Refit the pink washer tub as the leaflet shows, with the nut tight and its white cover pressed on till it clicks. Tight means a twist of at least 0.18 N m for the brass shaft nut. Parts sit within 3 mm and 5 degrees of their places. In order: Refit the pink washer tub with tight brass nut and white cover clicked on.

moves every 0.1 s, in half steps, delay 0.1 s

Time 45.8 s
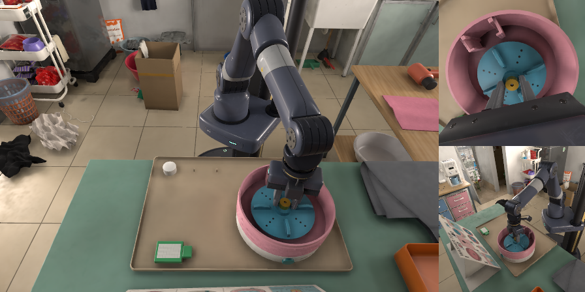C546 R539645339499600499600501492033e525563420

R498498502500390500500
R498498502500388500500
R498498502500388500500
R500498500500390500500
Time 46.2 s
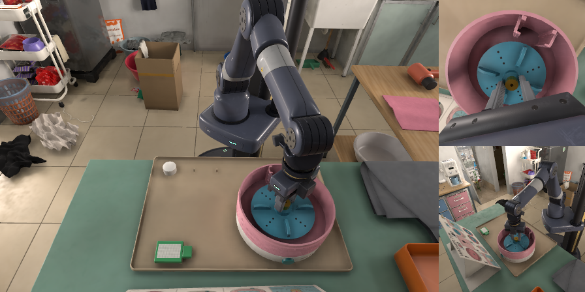C546 R539645339499600499573501568033e525563420

R498498500500388500500
R498498502500388500500
R499498504500388500500
R500498502500386500500
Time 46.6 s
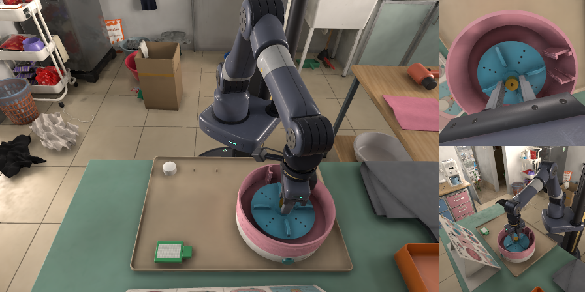C546 R539645339499600500499500600033e525563420

R500498502500390498500
R498500502500388498500
R498500502498390500500
R498498502498412500500
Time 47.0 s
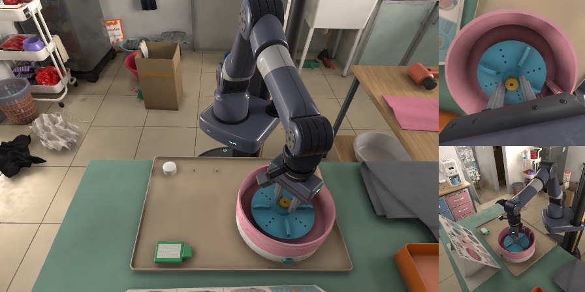C546 R539645339500600500426500567033e525563420

R500496502500456500500
hold
R500500502500498500500
R498500502500500500483
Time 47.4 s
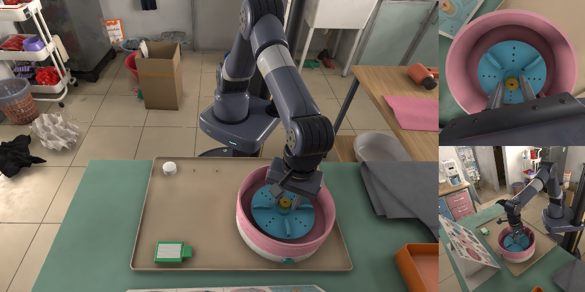C546 R539644339499600500409500542033e525563420

hold
hold
hold
hold
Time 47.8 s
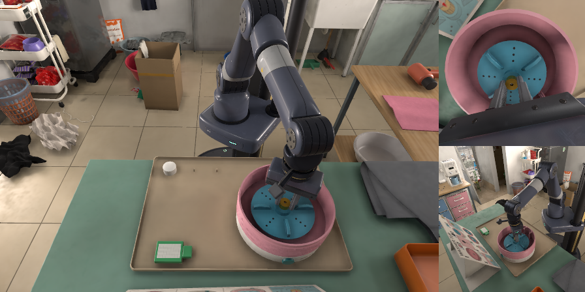C546 R539645339499600500409500542024e525563419

hold
R498498502500524500490
R498498502500564500500
R498498502500594500500
R498498502500602500500
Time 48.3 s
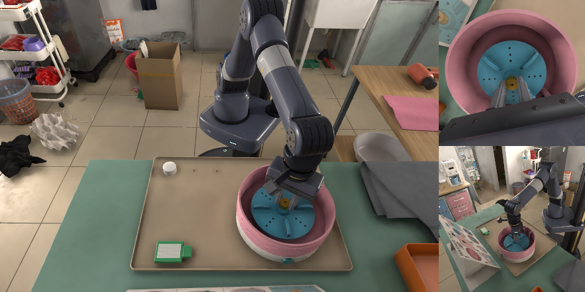C546 R539645339500600500420500560023e525563420

R498498502500604500500
R498498502500606500500
R498498502500604500500
R498498502500606500500
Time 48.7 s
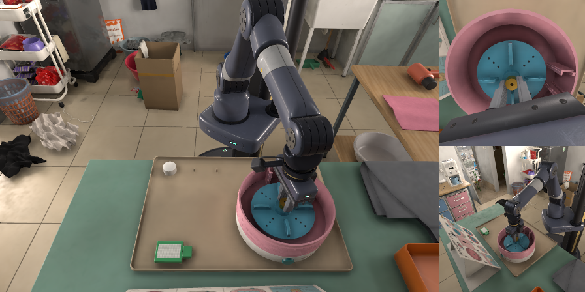C546 R539645339500600499484501599023e525563420

R498498502500606500500
R498498502500606500500
R498498502500604500500
R498498502502604500500
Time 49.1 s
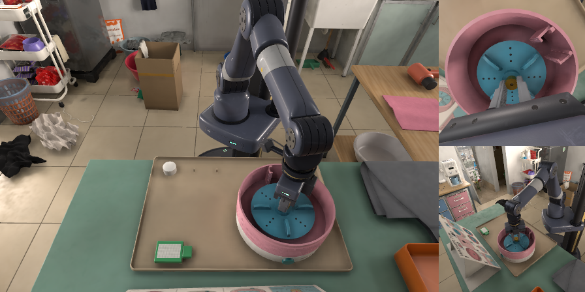C546 R539645339500600499559501581023e525563420

R499498504502602500500
R499498504502604500500
R499498504502606500500
R499498504502604500500
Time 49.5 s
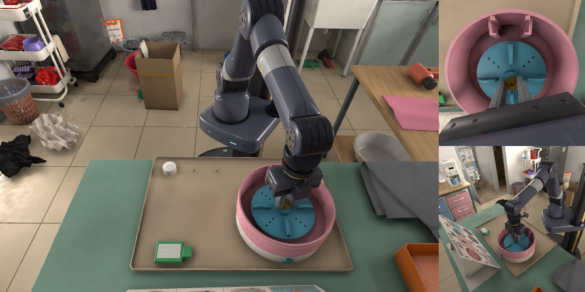C546 R539645339500600499599501516023e525563420

R499498504502604500500
R499498504502604500500
R499498504502606500500
R501498504502604500500
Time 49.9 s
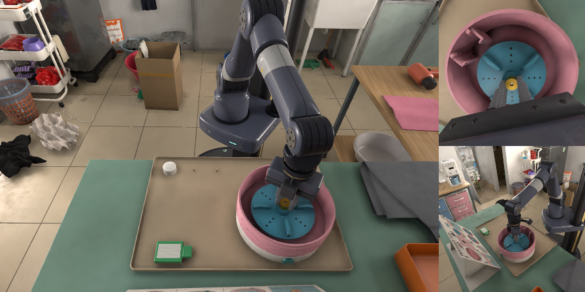C546 R539645339499600499582500443023e525563420

R501498504502604500500
R501498504500604500500
R500498502500604500500
R500500502500606500500
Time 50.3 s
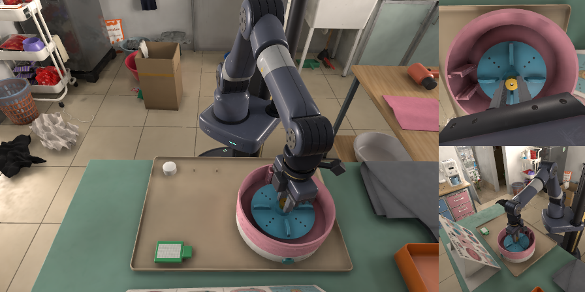C546 R539645339499600499519499402023e525563420

R500500502500604500500
R500500502500602500500
R500500502500606500500
R500500502500604500500
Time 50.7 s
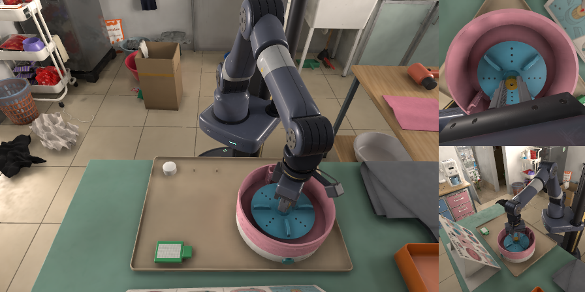C546 R539645339499600499444499417023e525563420

R500500502500582500500
R500500502500538500500
hold
hold
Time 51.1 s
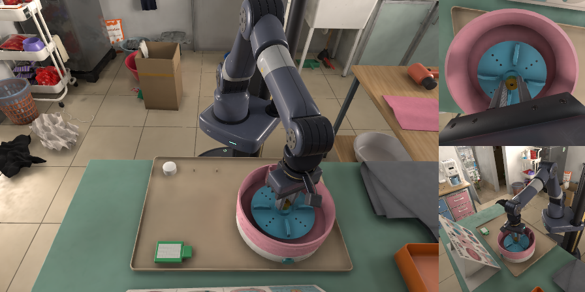C546 R539645339499600499408499460023e525563420

R500500502500500498510
hold
R498498502500498500500
hold
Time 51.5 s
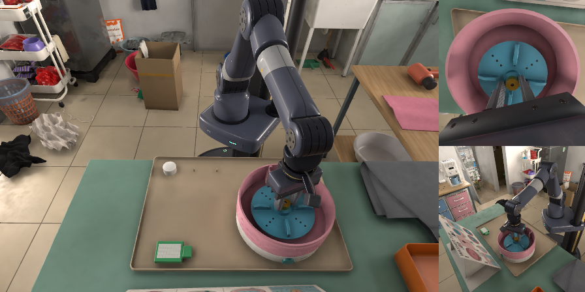C546 R539645339500600499408500461033e525563420

R498498502500492500500
R498498502500456500500
R498498502500418500500
R498498502500402500500
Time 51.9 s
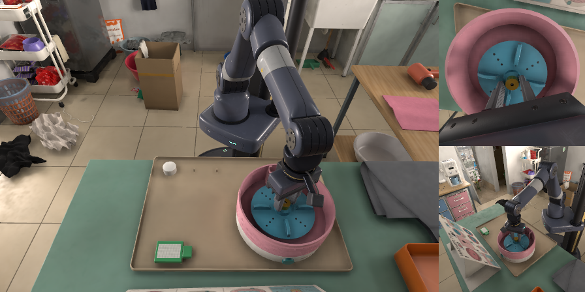C546 R539645339500600500415499448033e525563420

R500498502500398500500
R500498500500396498500
R498498502500396498500
R498500502500396500500
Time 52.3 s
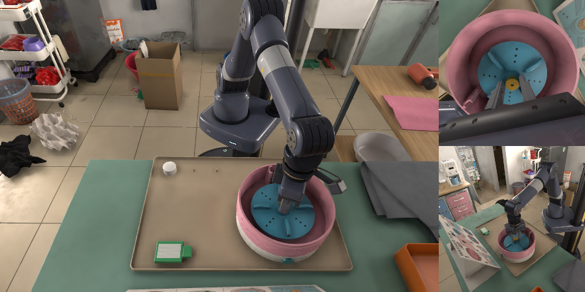C546 R539645339500600500473500404033e525564419

R498500502498396500500
R500498502500396500500
R498498502500396500500
R500498502500396498500
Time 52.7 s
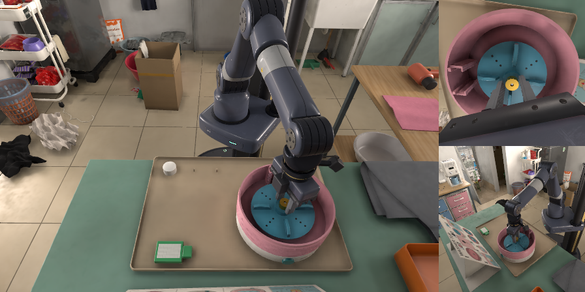C546 R539645339499600499548500412033e525563420

R498498502500396498500
R498498502500396500500
R498498502500396500500
R500498502500396500500
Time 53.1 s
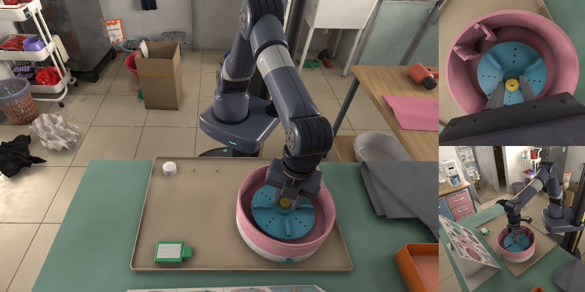C546 R539645339500600500596500472033e525563420

R498498502498396500500
R498500502498396500500
R498498502500396500500
R500498502500396500500
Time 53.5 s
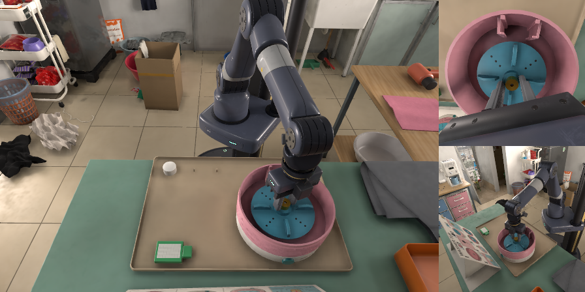C546 R539645339499600499588501547033e525563420

R500498502500398500500
R500498502500396500500
R498498500500396500500
R498500502500398500500
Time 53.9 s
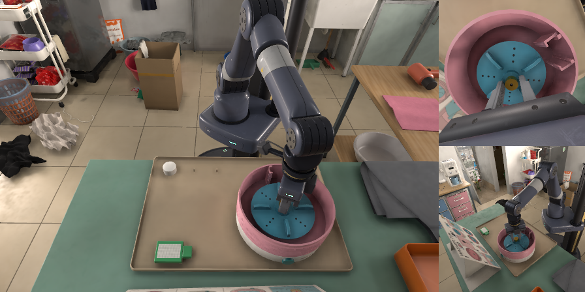C546 R539645339499600500530501596033e525563420

R498500502500404500500
R500498502500440500500
R500498502500478498500
hold
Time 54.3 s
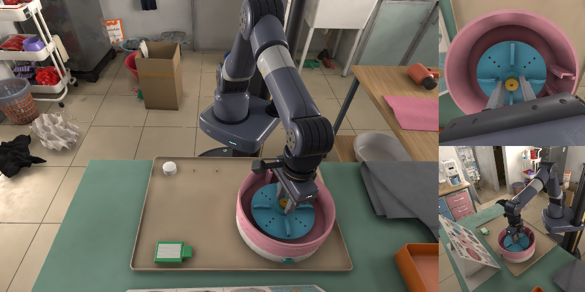C546 R539645339499600500467500594033e525564419

R498498502498500500483
hold
R498498502500502500500
hold
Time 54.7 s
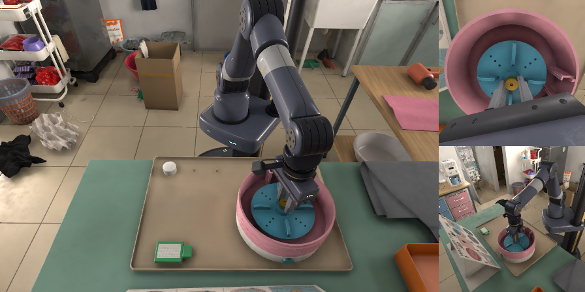C546 R539645339500600499465501594024e525563420

R498498502500508500500
R498498502500544500500
R498498502500584500490
R498498502500604500500
